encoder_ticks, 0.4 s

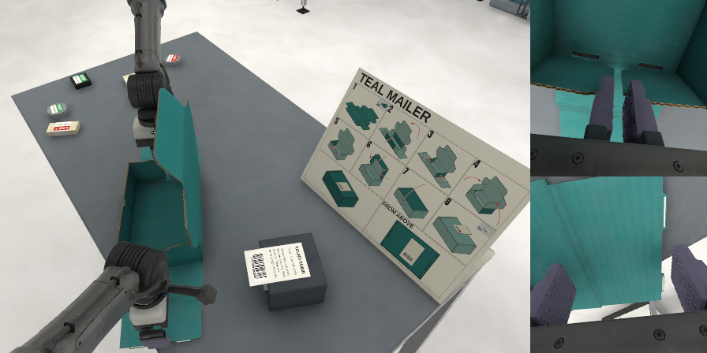R joints 53 50 -99 109 52 -62 67, 369 -235 33, 0 4 -100, 4 -100 -3, 94. L joints 69 39 -116 116 54 -56 2, 356 135 78, 1 -16 -99, -100 -4 0, 13. Torso joints 571. Base. Camera 535 -574 751, 6 68 -73, 100 -9 0
2647,2615,916,3284,2644,1338,2814,94,2834,2489,725,3366,2668,1416,2066,13,571,0,0,2048

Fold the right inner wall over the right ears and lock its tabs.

2620,2593,914,3238,2627,1359,2814,88,2830,2487,723,3360,2666,1419,2066,15,570,0,0,2048
